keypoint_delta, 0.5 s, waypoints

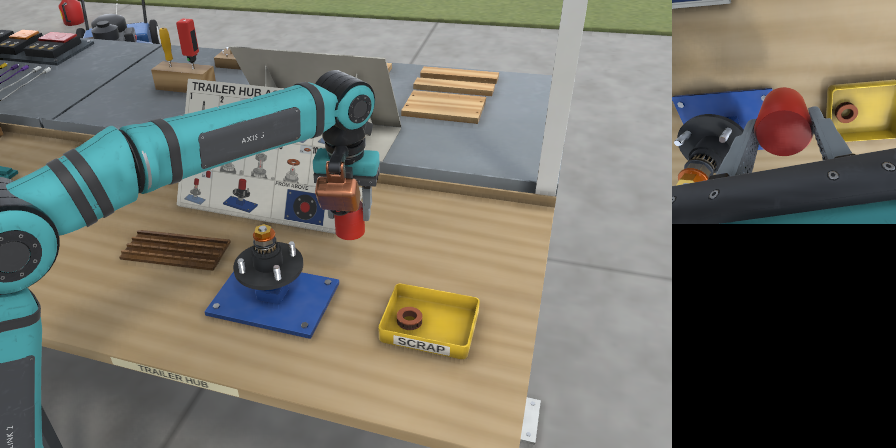R -16 686 981, 0 100 0, 98 0 -20, 55. Base. Camera 863, -3 59 81, 100 6 0

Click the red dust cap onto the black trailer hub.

R385438475510501497491501501 B500500500
